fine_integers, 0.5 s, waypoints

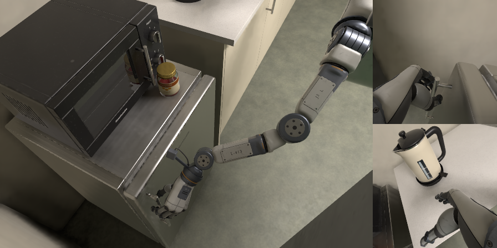R 499 -85 1037, 28 73 -63, 68 -61 -41, 96, tips 15 -12 123, 21 106 124, 4 106 125, -13 107 122, -28 104 102. L 397 733 761, 65 28 -71, 39 -92 0, 20, tips 15 -28 124, 21 -64 125, 4 -62 125, -12 -63 122, -28 -64 109. Camera 130 900 1608, 32 -46 -83, -87 -48 -7
49880,-8506,103720,-22308,-7564,-7248,9600,1494,-1202,12307,2112,10563,12425,394,10631,12533,-1255,10666,12163,-2813,10435,10223,39745,73325,76147,-27143,-5599,-11219,2028,1548,-2798,12401,2093,-6444,12526,417,-6210,12528,-1244,-6252,12175,-2780,-6450,10934

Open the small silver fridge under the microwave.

49865,-8504,103714,-22302,-7568,-7249,9600,1492,-1200,12307,2112,10562,12425,393,10631,12533,-1256,10666,12164,-2814,10435,10224,40303,73505,75644,-27116,-5611,-11231,1347,1548,-2598,12401,2093,-5507,12536,417,-5245,12537,-1246,-5191,12184,-2799,-5358,10939
